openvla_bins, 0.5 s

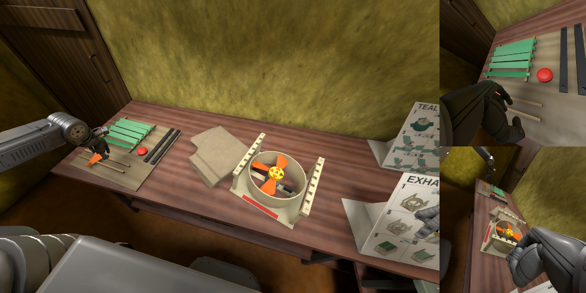R 386 167 292, -12 65 75, -56 -67 49, 0, tips 18 37 68, 14 40 105, 5 37 63, -9 34 55, -19 32 50. L -455 38 630, 15 81 56, 47 44 -77, 15, tips 14 -20 91, 14 -58 92, 5 -37 62, -8 -34 56, -18 -33 50. Base. Head 14 49. Camera 1413, 0 -66 -75

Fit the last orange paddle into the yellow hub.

128 128 128 128 128 128 0 128 128 128 128 128 128 128 128 128 128 128 128 128 128 128 33 131 148 120 74 55 46 128 128 128 128 128 128 128 128 128 128 128 128 128 128 128 128 128 128 128 128
